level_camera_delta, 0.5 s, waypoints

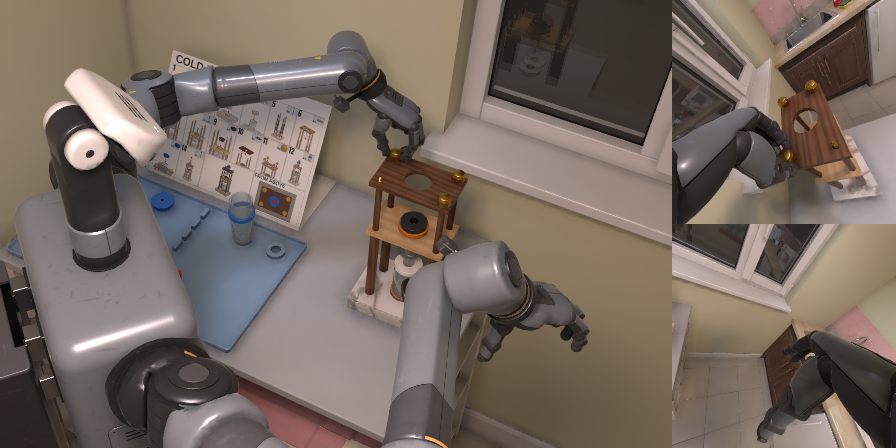R 285 978 733, 0 100 0, 92 0 40, 96, tips 17 -13 122, 29 106 123, 6 107 125, -18 107 121. L 151 1156 1305, -1 100 0, -99 -1 16, 16, tips 17 -31 123, 25 -65 125, 6 -63 124, -13 -41 58. Base. Camera 2315, 2 72 69, 100 -3 0

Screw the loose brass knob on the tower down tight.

R500500500 L502499501500615500485t501490497i499508498m500504498r500499498 B500500500
